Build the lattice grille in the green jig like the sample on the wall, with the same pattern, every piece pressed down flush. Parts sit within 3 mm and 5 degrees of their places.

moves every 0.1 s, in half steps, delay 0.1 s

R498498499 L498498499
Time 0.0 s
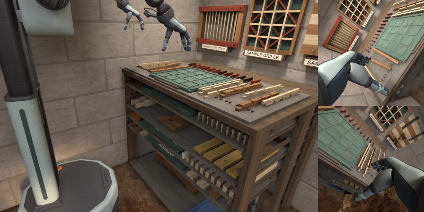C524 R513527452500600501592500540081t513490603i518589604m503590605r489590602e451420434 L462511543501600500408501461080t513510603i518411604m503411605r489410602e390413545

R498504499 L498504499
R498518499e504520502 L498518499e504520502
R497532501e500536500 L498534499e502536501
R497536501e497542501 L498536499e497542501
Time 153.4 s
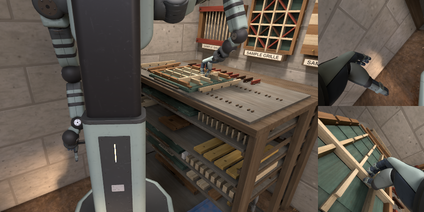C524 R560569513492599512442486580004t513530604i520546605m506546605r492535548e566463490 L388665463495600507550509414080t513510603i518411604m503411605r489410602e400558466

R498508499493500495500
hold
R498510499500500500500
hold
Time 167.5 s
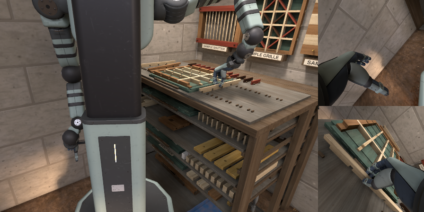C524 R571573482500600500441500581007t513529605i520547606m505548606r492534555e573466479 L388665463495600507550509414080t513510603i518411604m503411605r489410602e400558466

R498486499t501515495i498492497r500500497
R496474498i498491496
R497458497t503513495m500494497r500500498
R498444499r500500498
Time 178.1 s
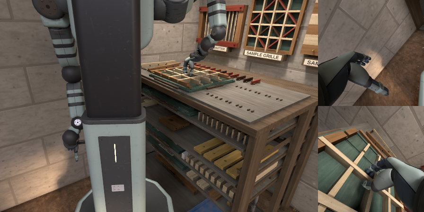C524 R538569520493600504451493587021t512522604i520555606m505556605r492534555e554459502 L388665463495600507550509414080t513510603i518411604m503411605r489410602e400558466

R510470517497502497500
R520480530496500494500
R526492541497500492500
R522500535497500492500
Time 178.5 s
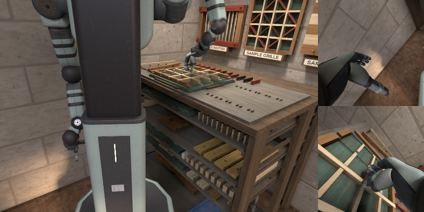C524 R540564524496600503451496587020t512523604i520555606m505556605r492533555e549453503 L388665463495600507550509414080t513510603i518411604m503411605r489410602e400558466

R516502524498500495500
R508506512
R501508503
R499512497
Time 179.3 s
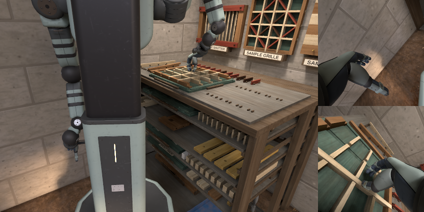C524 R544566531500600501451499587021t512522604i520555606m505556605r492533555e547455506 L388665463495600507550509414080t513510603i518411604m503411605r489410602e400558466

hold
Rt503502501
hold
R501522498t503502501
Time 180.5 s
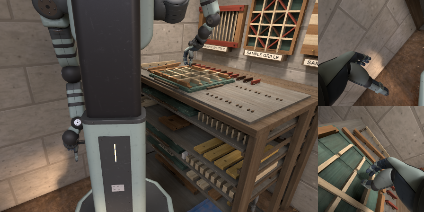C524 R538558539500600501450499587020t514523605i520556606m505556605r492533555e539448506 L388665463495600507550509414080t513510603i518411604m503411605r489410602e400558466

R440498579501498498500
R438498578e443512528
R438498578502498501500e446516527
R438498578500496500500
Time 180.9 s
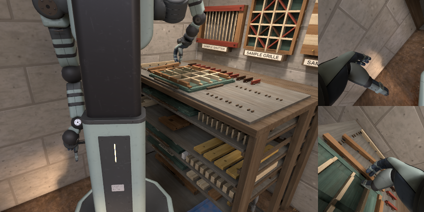C524 R524558558500600500449500586020t513523605i520556606m505556605r492533555e526448512 L388665463495600507550509414080t513510603i518411604m503411605r489410602e400558466

R440498579
R438498578502498501500
R438498578502498501500
R440498579501498498500
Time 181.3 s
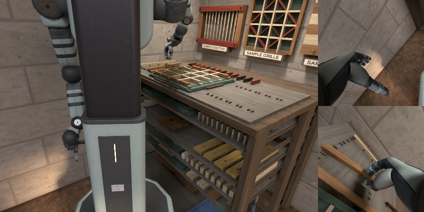C524 R510558576499600500447500585020t513523605i520556606m505556605r492533555e516453517 L388665463495600507550509414080t513510603i518411604m503411605r489410602e400558466

R438498578501496498500
R438500578
R442504573502498501500
R447510567502498501500
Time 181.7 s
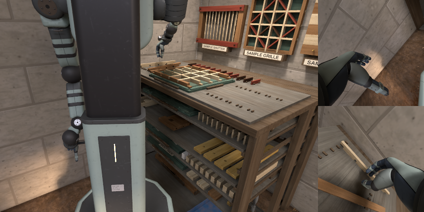C524 R497558594500600500445500584020t513523605i520556606m505556605r492533555e510462521 L388665463495600507550509414080t513510603i518411604m503411605r489410602e400558466

R459518552
R470524537
R481524520502498501500
R493522508
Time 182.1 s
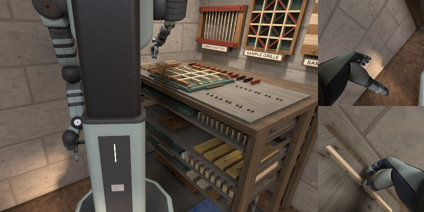C524 R489562605500600500445500583020t513523605i520556606m505556605r492533555e507476525 L388665463495600507550508414080t513510603i518411604m503411605r489410602e400558466

hold
R501502498
hold
hold
hold
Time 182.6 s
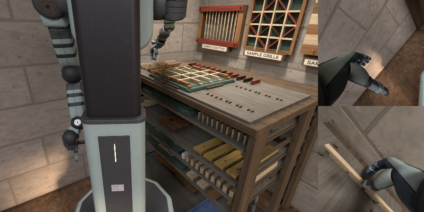C524 R488565606500600500444499583020t513523605i520556606m505556605r492533555e507480526 L388665463495600507550509414080t513510603i518411604m503411605r489410602e400558466

hold
R502498494
hold
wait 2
R504504500
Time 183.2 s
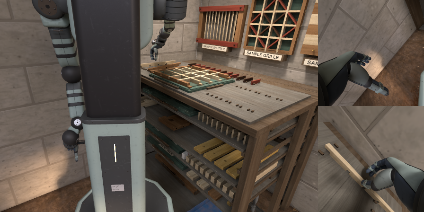C524 R489565605500600500444499583020t513523605i520556606m505556605r492533555e507480526 L388665463495600507550509414080t513510603i518411604m503411605r489410602e400558466

R508512501502502501500
R507522499
R505528498t499503500i500497500m500499501
R503526499t499506500i500494500m500496501
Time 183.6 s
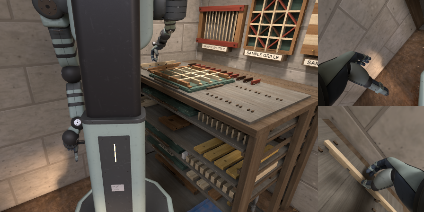C524 R490568606499600501445499583020t513523605i520556606m505556605r492533555e508482526 L388665463495600507550509414080t513510603i518411604m503411605r489410602e400558466

R501520498t499507500i500494500m500495500
R499508497t500507499i500494499m500494499
Rt500506499i500494499m500494499
Rt500501500i500499500m500495500
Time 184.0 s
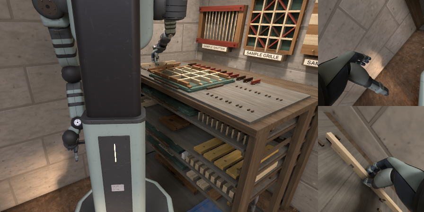C524 R491572606499600501445499584009t512529605i520550606m505551605r492533555e509487526 L388665463495600507550509414080t513510603i518411604m503411605r489410602e400558466

Rt500503499i500499500m500499500
Rt501509497i499497499m500498499r500500499
Rt502514495i499494498m500496497r500500497
R500496496t502514495m499495497
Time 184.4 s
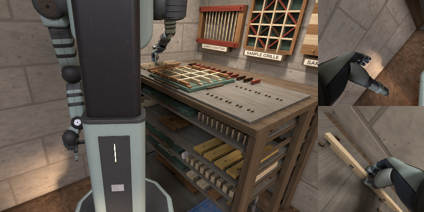C524 R490572606499600501445499583007t512530605i520549606m505549606r492533555e509487526 L388665463495600507550509414080t513510603i518411604m503411605r489410602e400558466

R500486496i499492497m499493496
R501472498m499493497r500500498
R502458496r500500498
R502446494r500500498
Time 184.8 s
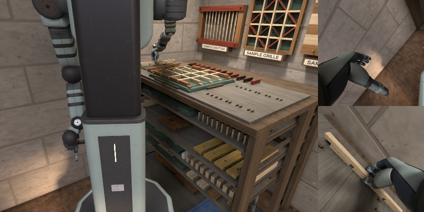C524 R490570606499600501445499583005t513531604i520549605m505549605r492534552e509484526 L388665463495600507550509414080t513510603i518411604m503411605r489410602e400558466

R505434489
R511428479m500494497r500500498
R525440450
R540462423
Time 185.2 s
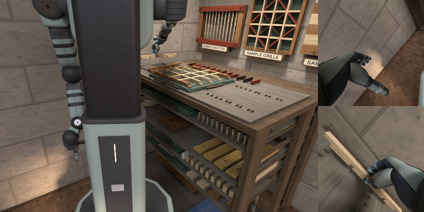C524 R492556604499600501445498583005t513531604i520549605m505549605r492534550e508470524 L388665463495600507550509414080t513510603i518411604m503411605r489410602e400558466

R547480411r500501499
R549492408
R546500409
R546500409498498499500r500501499
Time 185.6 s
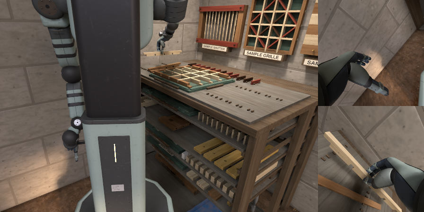C524 R501551586499600502445498583005t513531604i520548605m505549605r492534548e511453518 L388665463495600507550509414080t513510603i518411604m503411605r489410602e400558466

R546500409
R546500409498498499500
R546498409
R545498411500498500500
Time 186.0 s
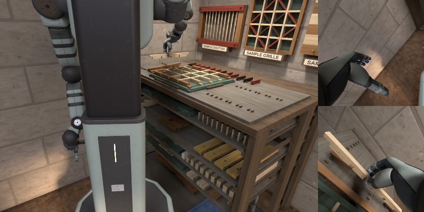C524 R511551566500600501443499582005t513531604i520548605m505549605r492535547e516445512 L388665463495600507550509414080t513510603i518411604m503411605r489410602e400558466

R543500410
R543504412498498499500
R539510421
R534518432500498500500
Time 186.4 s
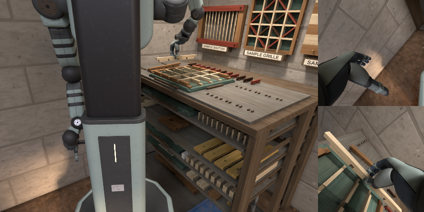C524 R521552546500600501442499582005t513531604i520548605m505549605r492535547e525441507 L388665463495600507550509414080t513510603i518411604m503411605r489410602e400558466

R525526450
R516532466498498499500e523528512
R507528483
R500520494
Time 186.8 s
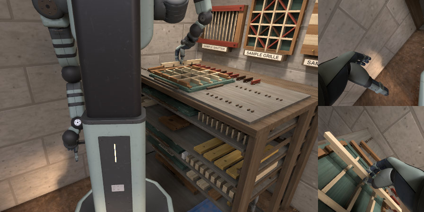C524 R527557535500600501441499581005t513531604i520548605m505549605r492535547e533445507 L388665463495600507550509414080t513510603i518411604m503411605r489410602e400558466

hold
R499500497
hold
hold
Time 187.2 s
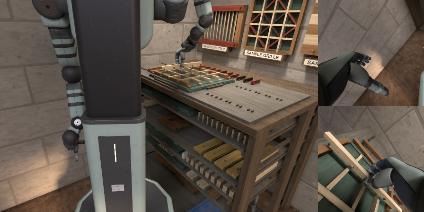C524 R527560534500600501441500581005t513531604i520548605m505549605r492535547e534447508 L388665463495600507550509414080t513510603i518411604m503411605r489410602e400558466

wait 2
R496498498
hold
R496498498
hold
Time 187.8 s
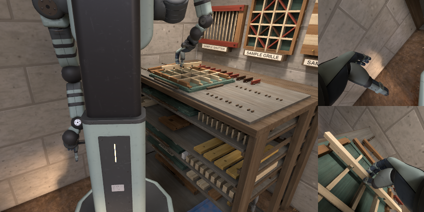C524 R527560534500600501441500581005t513531604i520548605m505549605r492535547e534447508 L388665463495600507550509414080t513510603i518411604m503411605r489410602e400558466

hold
hold
R501504498504504500500
R502510501506508500500
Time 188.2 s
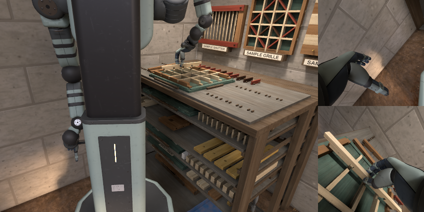C524 R527560534500600501442499581005t513531604i520548605m505549605r492535547e534447508 L388665463495600507550509414080t513510603i518411604m503411605r489410602e400558466

R502512501
R500510500
R499504497503500499500
R499500497
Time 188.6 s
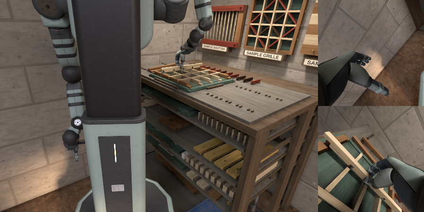C524 R527563535500600503444497583005t513531604i520548605m505549605r492535547e536450509 L388665463495600507550509414080t513510603i518411604m503411605r489410602e400558466

R499500497500500500500
hold
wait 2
R499500497
R499502497
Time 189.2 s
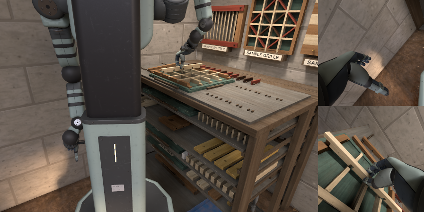C524 R527563535500600504444497583005t513531604i520548605m505549605r492535547e537451509 L388665463495600507550509414080t513510603i518411604m503411605r489410602e400558466

R499504497
R499504497
R498502499
hold
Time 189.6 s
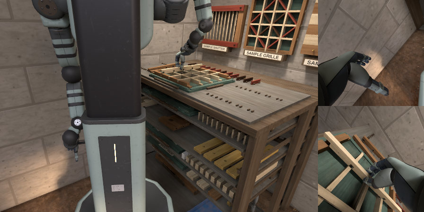C524 R527564535500600504444497583005t513531604i520548605m505549605r492535547e537452510 L388665463495600507550509414080t513510603i518411604m503411605r489410602e400558466

hold
R499498497
hold
R499498497498500499500
hold
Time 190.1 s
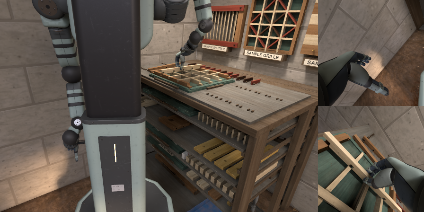C524 R527565535500600504444497583005t512531604i520548605m505549605r492535547e537452510 L388665463495600507550509414080t513510603i518411604m503411605r489410602e400558466

R499500497
R499504497
R499506497499502497500
R498506499495502496500
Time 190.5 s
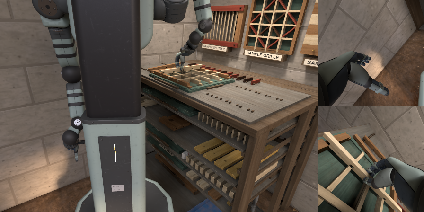C524 R527565535501600503444498583005t512531604i520548605m505549605r492535547e537452510 L388665463495600507550509414080t513510603i518411604m503411605r489410602e400558466

R498506499487500490500
R498506499482500486500
R497504501487500488500
hold
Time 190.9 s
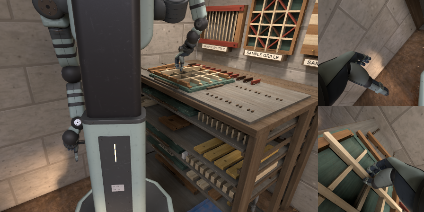C524 R527567535508599493445510583005t513531604i520548605m505549605r492535547e529451513 L388665463495600507550509414080t513510603i518411604m503411605r489410602e400558466

R498500499500500500500
R498500499503500503500
R498502499508500507500
R499502497513500510500
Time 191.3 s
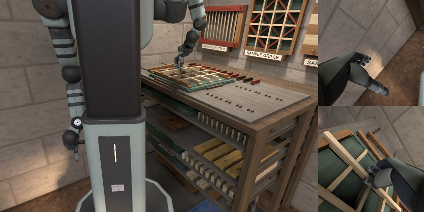C524 R527567535507600494445509583005t512530605i520548605m505549605r492535547e528451513 L388665463495600507550509414080t513510603i518411604m503411605r489410602e400558466

R502502496514500508500
R502504494512500507500
R500506496507500505500
R499506497
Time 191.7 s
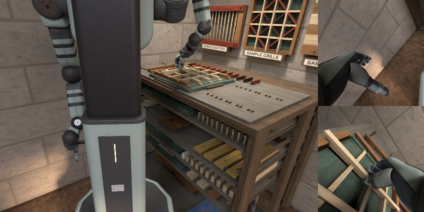C524 R527568535501600503445498583005t512530604i520548605m505549605r492535547e537454511 L388665463495600507550509414080t513510603i518411604m503411605r489410602e400558466

R499504497
hold
hold
R499502497502504494500t504524490i497488495m500491496
R497500497504510491500t506535480i496482491m499485491
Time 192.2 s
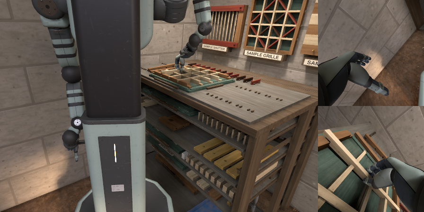C524 R527568535501600503445498583005t512530604i520548605m505549605r492535547e538455511 L388665463495600507550509414080t513510603i518411604m503411605r489410602e400558466

R496500498506508496500t507538476i496480489m499482490r500501500
R496502500506502500500i496480490
R497502503495500496500t508538476
R496502505485500489500
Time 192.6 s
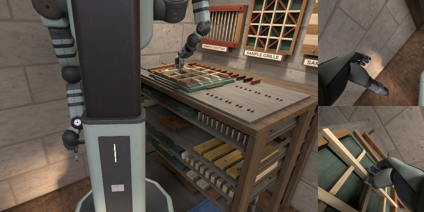C524 R527568535504600507449496586004t511531604i519547604m504548604r492536547e537455511 L388665463495600507550509414080t513510603i518411604m503411605r489410602e400558466

R497504503
R500506500503500499500
R502508496510500506500
R502508494511500509500
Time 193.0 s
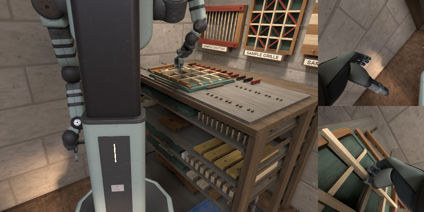C524 R527568535508600501449503586003t511531604i520546604m504547604r492536547e532453513 L388665463496600507550508414080t513510603i518411604m503411605r489410602e400558466

R502506496505500504500
R501504498499500497500
R498500499497500497500
hold
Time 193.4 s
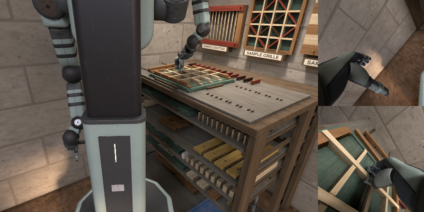C524 R527570535505600505449498586004t512531604i520546605m504548605r492536547e537456512 L388665463495600507550509414080t513510603i518411604m503411605r489410602e400558466

hold
R501500498
hold
R500496500
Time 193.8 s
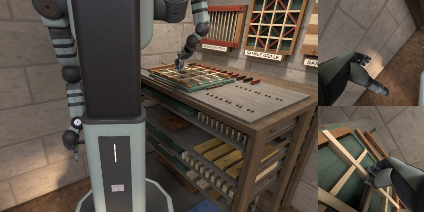C524 R527570535505600505449499586004t512531604i520546605m504548605r492536547e536456513 L388665463495600507550509414080t513510603i518411604m503411605r489410602e400558466

R500494500t506531484i496485493m500487493
Rt502511496i499495498m500495498
Rt500499500i501500500m501500500
R500496500i501501500m501500500
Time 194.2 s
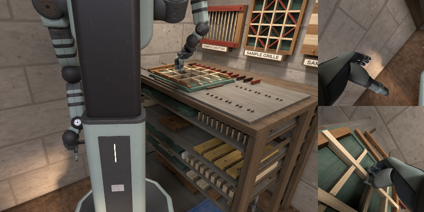C524 R527569535505600504449499586005t512530605i520547605m502548605r492536547e536455512 L388665463495600507550509414080t513510603i518411604m503411605r489410602e400558466

Rm500501500
Rt500500499i499501500
Rt500498499i499503499m500503499
Rt500494499i500507499m501507499r500499502
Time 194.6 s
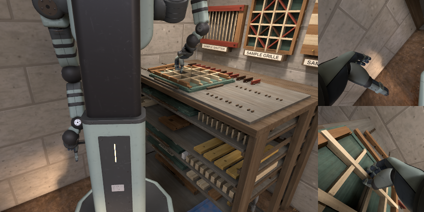C524 R527569535506600505449499586009t512528605i520549605m503550605r492536547e536455512 L388665463495600507550509414080t513510603i518411604m503411605r489410602e400558466

Rt501494500i500507500m501507500r500498505
Rt501496501i500504501m501504501r500498506
R499496497t501499501m501500501
R499488497t500501500r500500503
